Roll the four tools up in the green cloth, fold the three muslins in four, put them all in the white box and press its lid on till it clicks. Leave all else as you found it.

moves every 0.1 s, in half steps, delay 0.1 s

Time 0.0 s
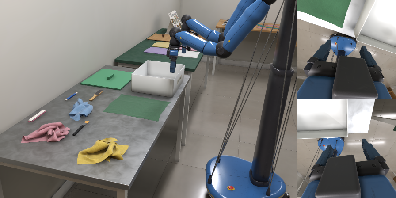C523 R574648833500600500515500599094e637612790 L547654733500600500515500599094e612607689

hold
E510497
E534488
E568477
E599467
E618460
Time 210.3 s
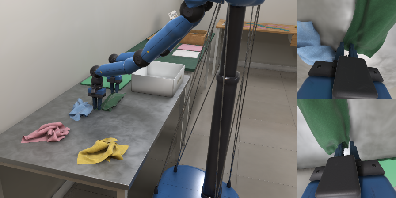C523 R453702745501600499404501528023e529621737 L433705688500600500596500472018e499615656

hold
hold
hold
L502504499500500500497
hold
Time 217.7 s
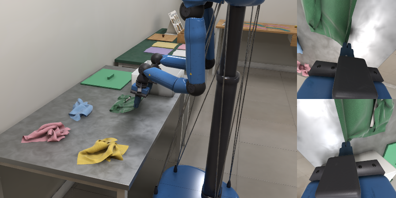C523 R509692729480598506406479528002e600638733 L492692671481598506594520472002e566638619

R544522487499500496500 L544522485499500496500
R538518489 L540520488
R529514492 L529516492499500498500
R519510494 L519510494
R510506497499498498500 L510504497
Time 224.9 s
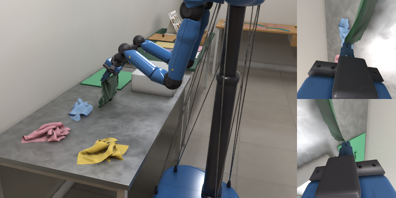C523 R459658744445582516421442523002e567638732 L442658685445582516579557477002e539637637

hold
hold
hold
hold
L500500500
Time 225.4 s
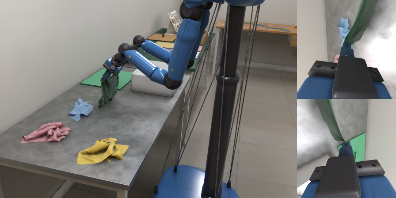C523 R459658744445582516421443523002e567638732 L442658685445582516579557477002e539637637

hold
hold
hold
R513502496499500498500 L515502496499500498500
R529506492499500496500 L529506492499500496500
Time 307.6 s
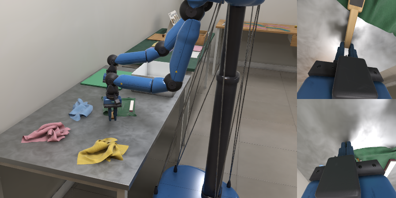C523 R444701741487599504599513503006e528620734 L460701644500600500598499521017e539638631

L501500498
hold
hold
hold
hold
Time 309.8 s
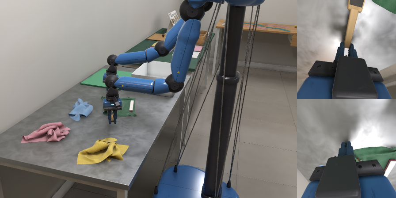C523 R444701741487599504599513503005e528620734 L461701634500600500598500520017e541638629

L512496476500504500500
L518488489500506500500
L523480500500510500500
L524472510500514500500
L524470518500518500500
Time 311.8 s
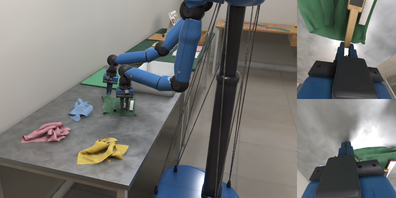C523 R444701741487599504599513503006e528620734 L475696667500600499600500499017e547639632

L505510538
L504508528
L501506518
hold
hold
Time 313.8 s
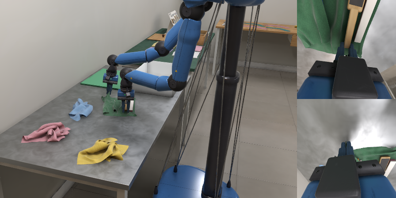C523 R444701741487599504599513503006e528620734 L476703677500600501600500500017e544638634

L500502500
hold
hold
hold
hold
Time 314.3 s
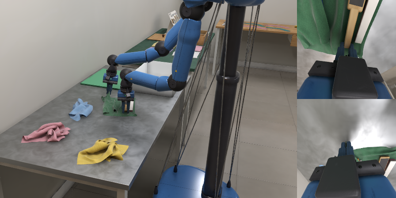C523 R444701741487599504599513503006e528620734 L476704677499600501600501500017e544638634

L500500500498500499504
L500500500499500498510
L500500500500500500504
L502500499498500501511
L502496499
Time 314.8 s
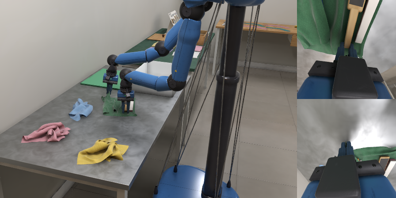C523 R444701741487599504599513503006e528620734 L476704677500600500600500500018e544638634

L500490500
L496472499
L494458500
L485464500
L477478498499500498504
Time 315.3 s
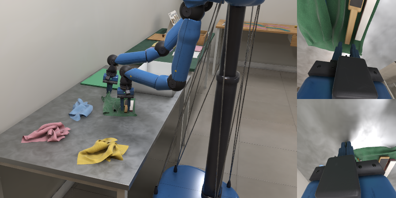C523 R444701741487599504599513503006e528620734 L476699677500600500600500500028e544638635

L463486500499498498500
L451490502
L454492501500498500500
L467494501
L484498501501498502500
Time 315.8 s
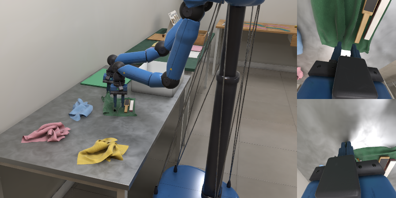C523 R444701741487599504599513503006e528620734 L465695677501600500600499502032e535636639

L494498502501498502503
hold
hold
hold
L500500500500500500503
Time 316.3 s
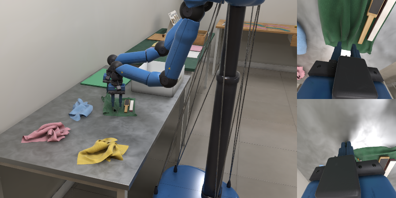C523 R444701741487599504599513503006e528620734 L463694677500600500600500503032e533636639

hold
hold
hold
hold
hold
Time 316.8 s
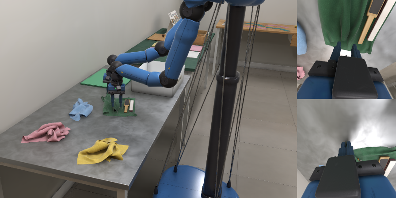C523 R444701741487599504599513503006e528620734 L463694677500600500600500503035e533636639

hold
hold
hold
hold
L497508505500496500500
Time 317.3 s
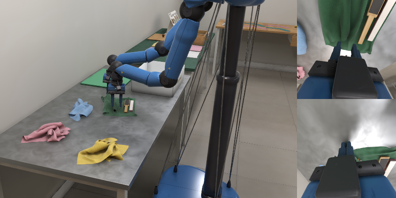C523 R444701741487599504599513503006e528620734 L463694677500600500600500503035e533636639

L493516510500490500500
L491520511500490500500
L492522509500494500500
L495522504500496500500
L498520501
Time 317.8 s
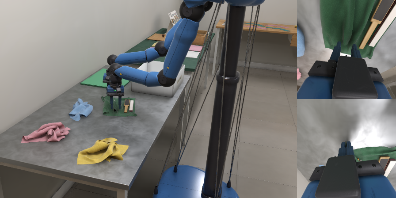C523 R444701741487599504599513503006e528620734 L461699679500600500600500509035e531635641

L500514500
L500510500
hold
L500502500
hold
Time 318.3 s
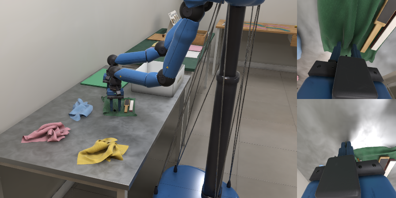C523 R444701741487599504599513503006e528620734 L461703679500600500600500510035e530635641

hold
hold
L500498500500500500465
hold
hold
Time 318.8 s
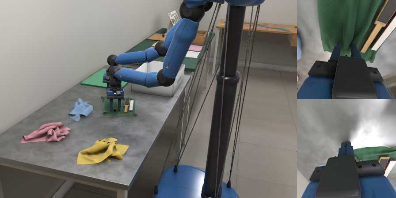C523 R444701741487599504599513503006e528620734 L461703679500600500600500510035e530635641

hold
hold
hold
hold
hold
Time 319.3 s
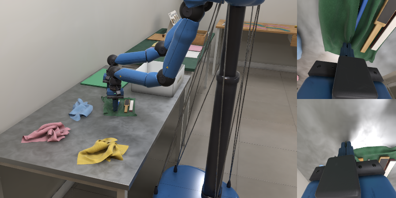C523 R444701741487599504599513503006e528620734 L461703680500600500600500510002e530635641

hold
hold
hold
hold
hold
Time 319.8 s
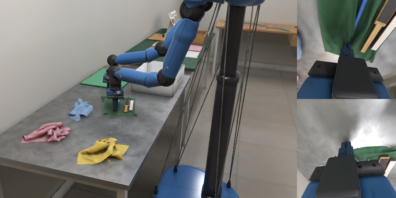C523 R444701741487599504599513503006e528620734 L461703680500600500600500510002e530635641

hold
hold
R501488498499502502500 L497488497501504502500
R502474493497504503500 L491474492500510506500
R505462490495504504500 L488462489500512508500
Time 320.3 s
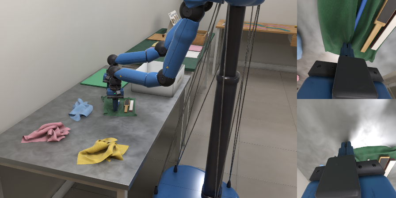C523 R444700740486599504599514503006e529621734 L461702679500600500600500508002e531635641

R505458490495504504500 L488458487500512508500
R505458490497504505500 L486456487499510511500
R505460488497502505500 L484458488499506511500
R504464486 L482460487501502510500
R504468484499500502500 L480464483501500510500
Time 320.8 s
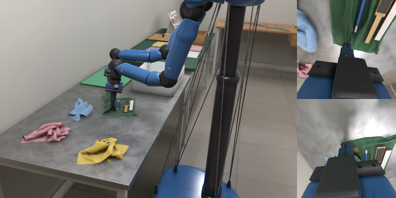C523 R445689738482598501598518499006e536625734 L457690676491600500600509499002e533636639

R504468484499500504500 L480464483499500511500
R506468484499500504500 L481464485499500511500
R506466486501500504500 L482462487499500511500
R507464490501500504500 L485460490500500508500
R510458491499500504500 L485456492500500508500
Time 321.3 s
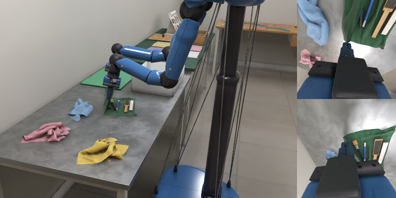C523 R447680733478598500598522499006e539627732 L451680672481598500598519499002e534636638

R508454493500500506500 L486452494500500508500
R507458496 L491458496500500506500
R505468496501500502500 L493468498499500504500
R503482497 L496482499
hold
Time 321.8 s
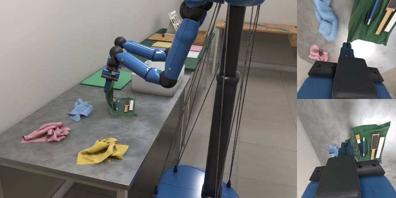C523 R449669732474597500597526499006e542629732 L448669670474597500597526499002e532636638

hold
hold
hold
hold
hold
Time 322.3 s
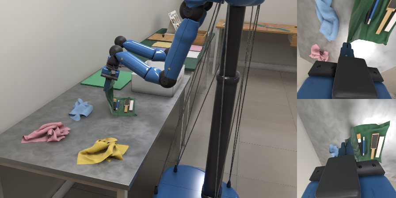C523 R449668732474597500597526499006e542629731 L448668670474597500597526499002e532636638

hold
hold
hold
hold
hold
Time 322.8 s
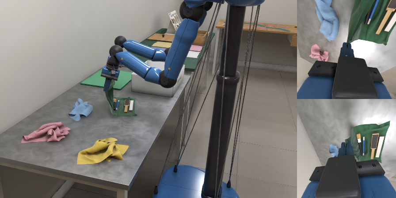C523 R449668732474597500597526499006e542629732 L448668670474597500597526499002e532636638

hold
R506492500499500504500 L506492500501500504500
R513484500500500506500 L515484500500500508500
R521476500500500508500 L521478500501500510500
R525472501501500510500 L525474501501500510500
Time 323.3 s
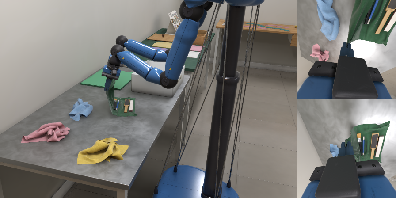C523 R450667732472596500596528498006e544630732 L449667670472596500596528499002e534636637

R527474500501500510500 L529474500500500508500
R529476500500500508500 L529476500498500509500
R529482500500500508500 L529480500500500508500
R527486500500500506500 L529484500500500506500
R529488500499500504500 L529488498500500506500
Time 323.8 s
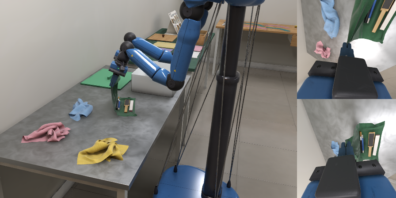C523 R458660732463593501593537499006e554634732 L457660670463593501593537499002e542638634

R531490499499500504500 L531490499
R533490499499500504500 L533492499501500504500
R533492499 L533492499501500504500
R533494499501500502500 L533492499499500504500
R533494499501500504500 L533494499
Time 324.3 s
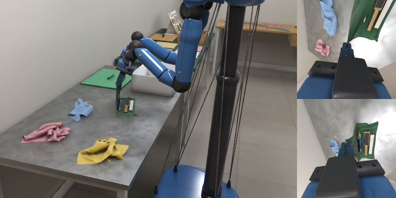C523 R466657732459591500591541498006e563637732 L466657670459591501591541499002e550639631

R533496499 L533498499
R533498499 L533498499
R534500501 L535500500
R535502500 L535502500
R539506499499500498500 L539508499
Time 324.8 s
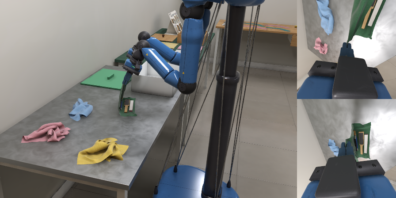C523 R475656731458591501591542499006e572638732 L474656670458591501591542499002e557639626

R541512498499500496500 L541512498501500498500
R543514498501500496500 L541514498501500496500
R541514498501500496500 L541514498501500496500
R537516500499500496500 L537514500501500496500
R531514499499500496500 L532514501499502496500
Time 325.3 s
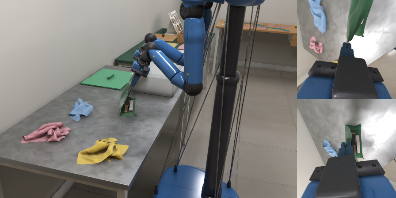C523 R487659731460592501592540499006e583639732 L486660670460591501591540499002e563638619

R523510500 L523512500499500496500
R515506500501500498500 L513506500
L506502500
hold
hold
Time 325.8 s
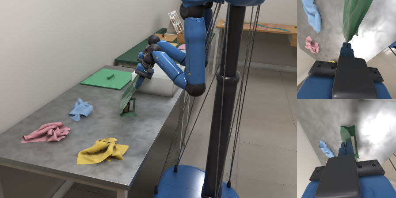C523 R492662731462593501593538499006e588639732 L492662670462592501592538499002e566638616

L500500500
hold
hold
hold
R500500500
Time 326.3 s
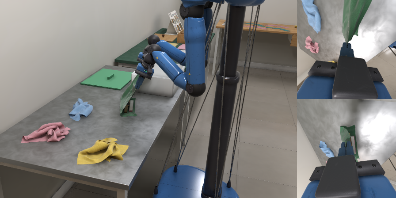C523 R492662731462593501593538499006e588639732 L492662670462592501592538499002e566638616

hold
hold
hold
hold
hold
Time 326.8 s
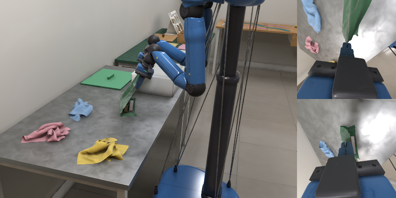C523 R492662731462593501593538499006e588639732 L492662670462592501592538499002e566638616

R504498501 L504498499
R508496500499500498500 L506498500499500498500
R512494499 L510496499
R516492499499500496500 L513494500501502498500
R519490501 L513494500501502496500
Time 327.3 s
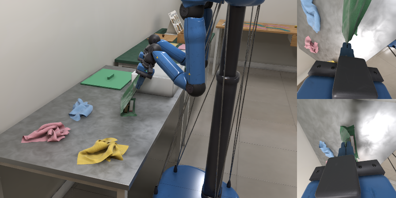C523 R494661731463593500593537499006e589639732 L493662670463593500593537499002e566638616

R519490501499500496500 L514494498499500496500
R520490498501500496500 L515494500499500496500
R520490498501500496500 L515494500501500496500
R520490498 L515492500501500496500
R519490501499500496500 L515494500499500496500
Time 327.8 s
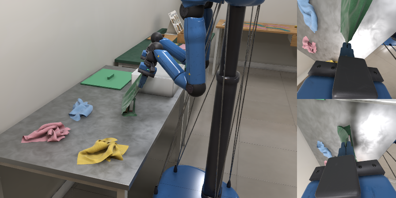C523 R499659731466594500594534499006e591639732 L497660670466594501594534498002e566637615

R516492499 L513496500499500496500
R513494500499500498500 L510496499
R508496500501500498500 L508496500499500498500
R506496500
L502498499
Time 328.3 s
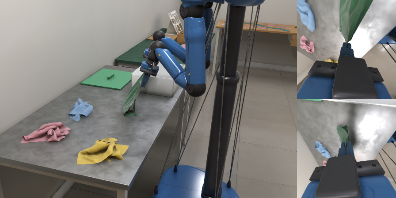C523 R503657731469595500595531499006e592639732 L500659670469595500595531498002e566637615

hold
hold
hold
hold
hold
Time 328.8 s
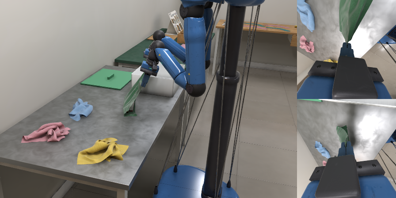C523 R504656731469595500595531499006e592639732 L500659669469595500595531498002e566637615

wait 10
R510508499499500498500 L508506500501500498500
R520516498 L516514499
R526520497499500498500 L525520499499500498500
R530524497499500496500 L531524499501498496500
R535530498500500494500 L534526501500498494500
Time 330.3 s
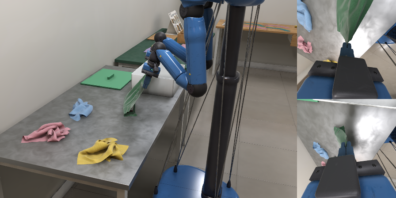C523 R507659731470596500596530499006e597638732 L504662669470596500596530498002e567637612

R535534498500500494500 L533530499500500494500
R532534497 L529532500501500496500
R528534496499500496500 L527532500500500494500
R524534497500500494500 L525530501500500494500
R522532498500500494500 L523530500500500494500
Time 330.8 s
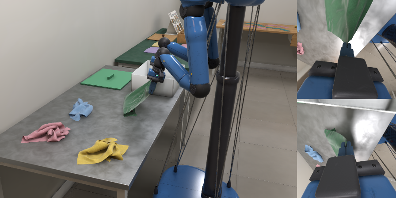C523 R516669730475597500597525498006e607636732 L512670670475597500597525499002e569635605

R522534498500500494500 L520532498500500494500
R522536498500500494500 L518534499500500494500
R520536498498500494500 L519534501500500494500
R518536499498500494500 L517534501500500494500
R514538498500500494500 L515534500500500494500
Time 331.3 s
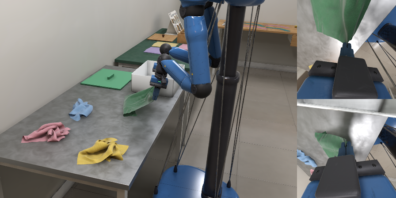C523 R522679730481598500598519498006e612635733 L518679670481598500598519499002e570634602

R512538497500500494500 L510536499500500494500
R506538498500500494500 L506538500500500494500
R502540499500500494500 L502538499500500494500
R498544501500500494500 L498542501500500494500
R494548500500500494500 L494548500500500494500
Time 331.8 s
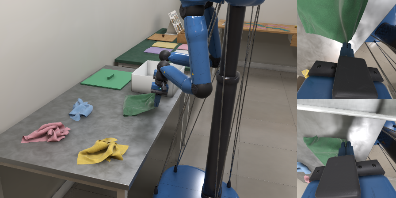C523 R525690729487599500599513498006e612635733 L520690669487599500599513499002e571634602

R491548498498500494500 L492548500500500494500
R491542498498500494500 L492542500500500494500
R494532500 L494532500
R494522500499500498500 L496522501501502498500
hold
